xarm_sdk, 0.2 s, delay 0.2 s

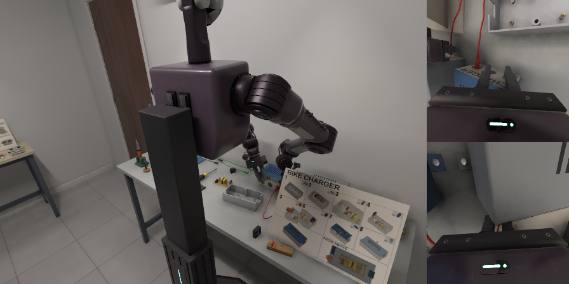R 450 -171 821, 8 -34 -94, 1 -94 34, 12. L 459 35 860, -16 -47 -87, -7 88 -47, 28. Base. Camera -470 -548 1586, 65 64 -41, 67 -73 -9
right.set_servo_cartesian([449.6, -171.0, 821.2, 160.1, -4.3, 2.0])
right.set_gripper_position(90)
left.set_servo_cartesian([459.3, 34.8, 860.1, -151.6, -10.0, 178.9])
left.set_gripper_position(213)
base.move(0.0, 0.0, 0.0)

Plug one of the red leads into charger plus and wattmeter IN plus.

right.set_servo_cartesian([455.1, -168.9, 826.8, 160.0, -9.8, 3.4])
right.set_gripper_position(0)
left.set_servo_cartesian([459.2, 35.0, 860.2, -151.6, -10.0, 178.9])
base.move(0.1, 0.0, 0.0)
